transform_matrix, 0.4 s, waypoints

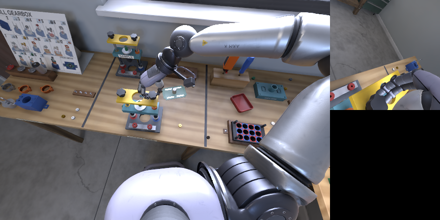R 375 10 232, 0 -1 -100, -11 99 -1, 26, tips 12 19 104, 20 58 106, 5 58 105, -8 36 47. Base. Head -6 63. Camera 113 -8 615, 45 -4 -89, -10 -99 0
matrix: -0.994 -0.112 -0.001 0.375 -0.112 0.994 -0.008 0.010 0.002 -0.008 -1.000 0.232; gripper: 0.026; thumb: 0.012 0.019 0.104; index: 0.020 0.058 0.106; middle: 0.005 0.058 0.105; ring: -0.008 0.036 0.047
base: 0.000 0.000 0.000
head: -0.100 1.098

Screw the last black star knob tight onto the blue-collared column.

matrix: -1.000 -0.012 0.000 0.375 -0.012 1.000 0.003 0.010 0.000 0.003 -1.000 0.232; gripper: 0.012; thumb: 0.015 0.030 0.102; index: 0.019 0.052 0.104; middle: 0.005 0.054 0.104; ring: -0.009 0.036 0.047
head: -0.099 1.096
